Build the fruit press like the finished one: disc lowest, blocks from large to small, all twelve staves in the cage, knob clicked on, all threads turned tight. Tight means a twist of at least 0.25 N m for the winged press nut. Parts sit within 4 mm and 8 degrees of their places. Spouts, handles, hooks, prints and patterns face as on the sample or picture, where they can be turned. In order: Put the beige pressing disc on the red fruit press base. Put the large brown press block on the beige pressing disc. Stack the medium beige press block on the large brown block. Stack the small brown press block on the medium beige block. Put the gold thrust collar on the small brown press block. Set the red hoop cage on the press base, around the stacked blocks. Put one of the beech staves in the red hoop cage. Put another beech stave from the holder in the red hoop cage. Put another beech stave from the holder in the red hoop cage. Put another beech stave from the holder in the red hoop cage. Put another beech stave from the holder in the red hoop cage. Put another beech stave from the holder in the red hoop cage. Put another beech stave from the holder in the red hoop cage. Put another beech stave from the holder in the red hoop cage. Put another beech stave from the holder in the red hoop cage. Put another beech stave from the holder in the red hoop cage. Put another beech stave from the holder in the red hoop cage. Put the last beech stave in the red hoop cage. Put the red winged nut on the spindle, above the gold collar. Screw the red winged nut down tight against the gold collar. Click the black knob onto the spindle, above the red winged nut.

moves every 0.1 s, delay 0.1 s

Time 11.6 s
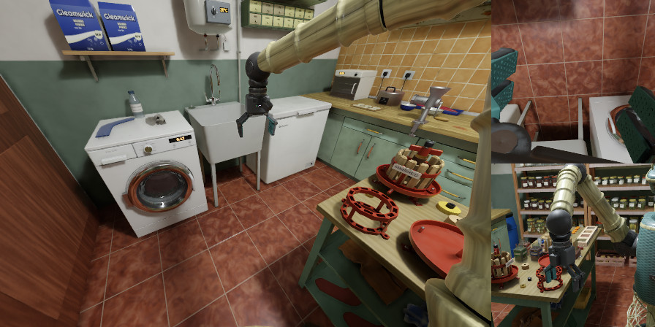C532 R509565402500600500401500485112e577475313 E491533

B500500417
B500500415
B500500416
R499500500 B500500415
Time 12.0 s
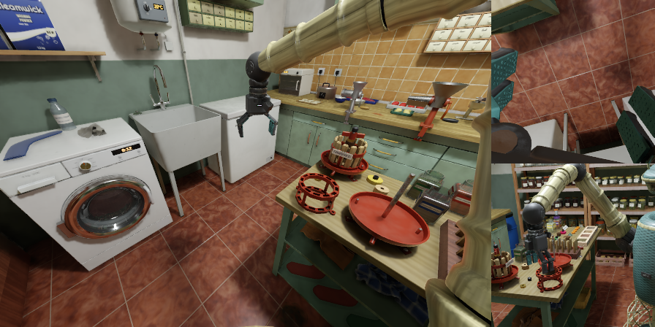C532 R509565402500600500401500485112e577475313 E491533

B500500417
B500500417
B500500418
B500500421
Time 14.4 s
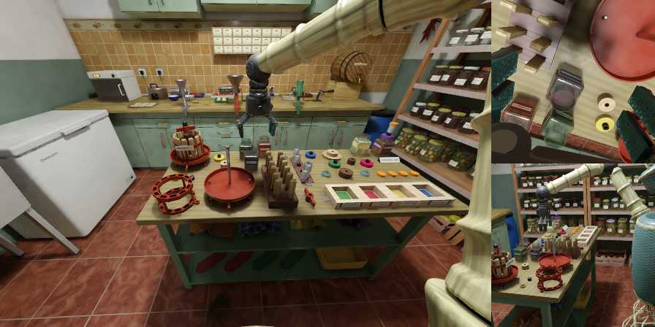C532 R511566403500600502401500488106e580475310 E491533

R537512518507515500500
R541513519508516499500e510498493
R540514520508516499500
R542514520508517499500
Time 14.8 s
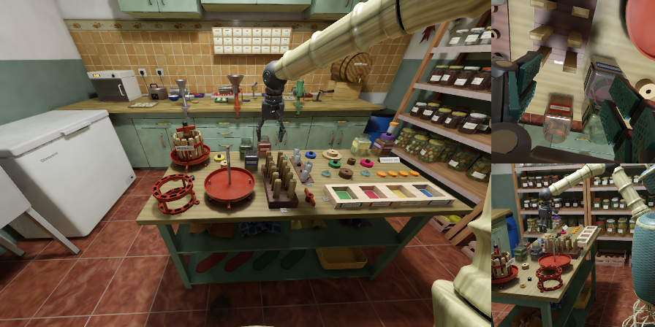C532 R527571411501599512401500510076e584474307 E491533

R542514519508517498500
R542514519508517497500e494497497
R542514520508517497500e492498500
R543514520508517496500e488498503
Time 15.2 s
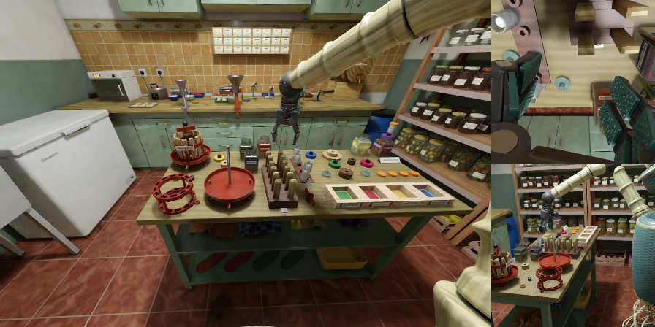C532 R545578420508597522406500535076e584473306 E491533

R542514520507517496500
R541513519507517495500
R542514520507517495500
R541514520507517494500e476505514
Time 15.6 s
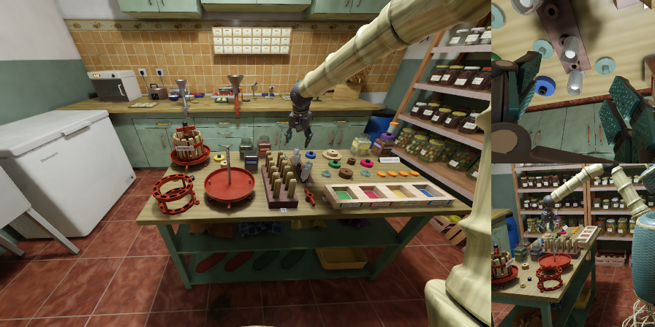C532 R564584428519594528418500558076e578473308 E491533

R541514520506517494500
R542514520506517494500
R542513519506517493500
R541513519505516492500e475516526
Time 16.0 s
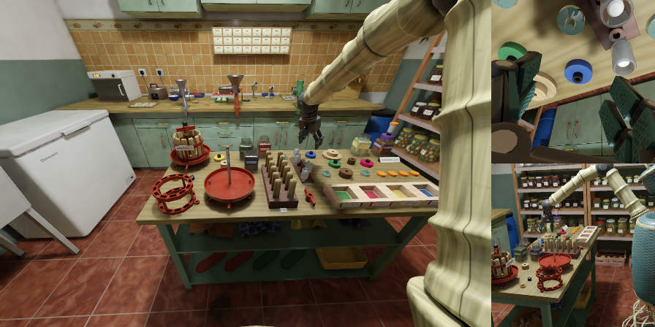C532 R582590437534590529436499576076e569477315 E491533

R542514520504517492500
R542515520504517493500
R541514519504517492500
R541513519504516492500e484530531
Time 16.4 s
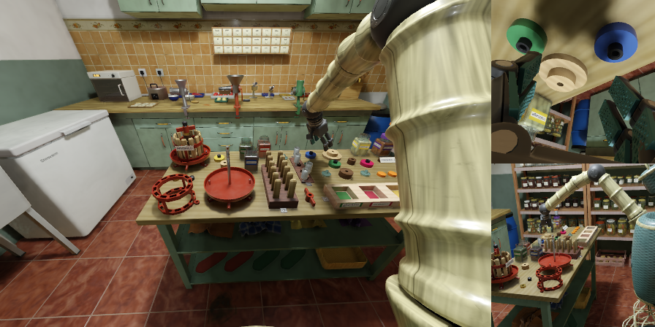C532 R601596445549584524457500590076e561485327 E491533

R539513518503516492500e490532531
R532511514502513493500e493529526
R521507510501509495500
R509502505501504497500
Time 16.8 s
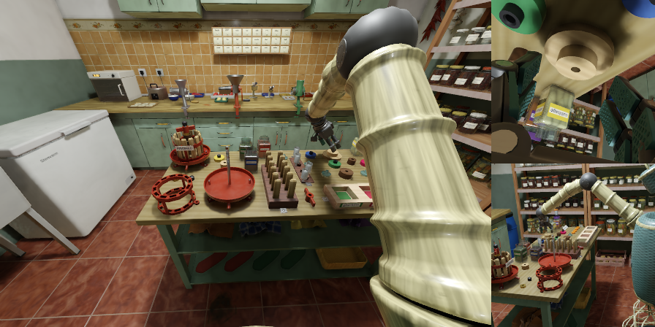C532 R616602452561578515477500597076e557498340 E491533

hold
hold
hold
hold
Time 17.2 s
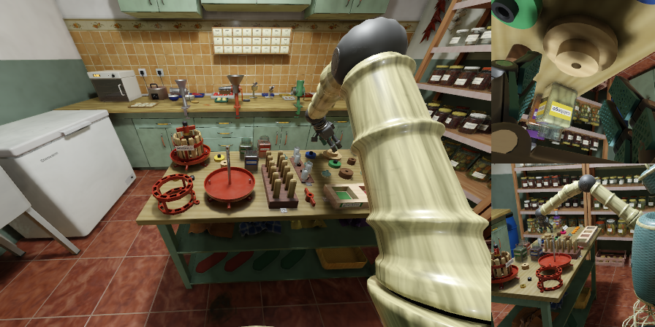C532 R618602453563577514479500598076e556501342 E491533

R508510502
R515519504500501500500
R516521504
R512514503
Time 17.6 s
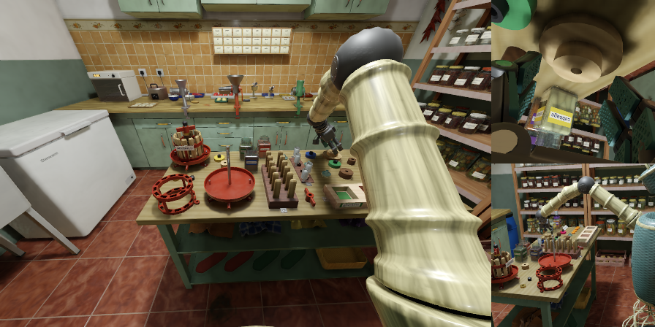C532 R622607454563577513480500598076e557504344 E491533

R506505501
R502502500500500500468
R501502500
hold
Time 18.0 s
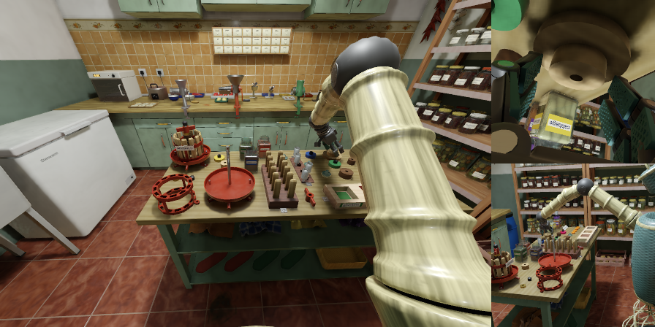C532 R625610455563577513480500598066e559507347 E491533

R501500499
hold
hold
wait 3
R497490500
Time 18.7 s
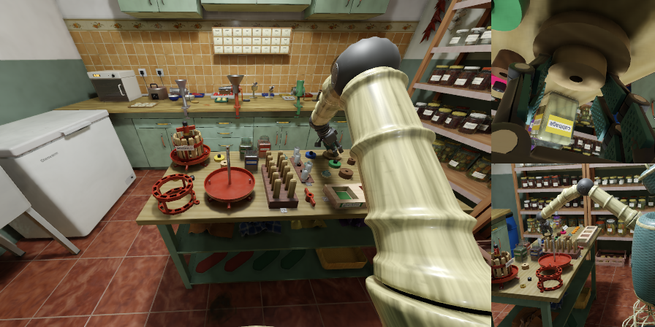C532 R625610455563577513480500598056e560507347 E491533

R494479498
R482470491e491478484
R469468483e483472479
R459471479e474471477
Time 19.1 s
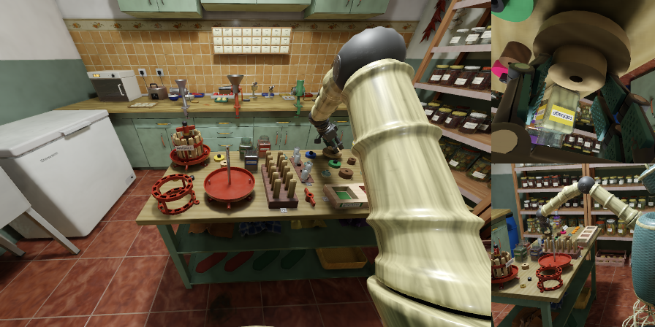C532 R621604453563577513480500598056e558502343 E491533

R454477476e470473476
R454480475e470476476
R454480475e470477474
R453480475e471479474
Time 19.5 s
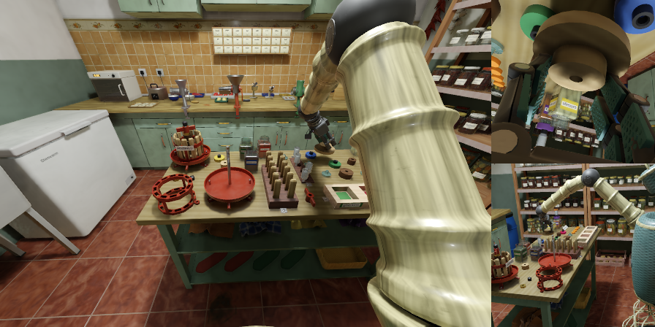C532 R603593443563576514479500598056e545490333 E491533

R452481475e472480473
R452481475500500500500e472482473
R452481475e473483472
R452480475e474485472
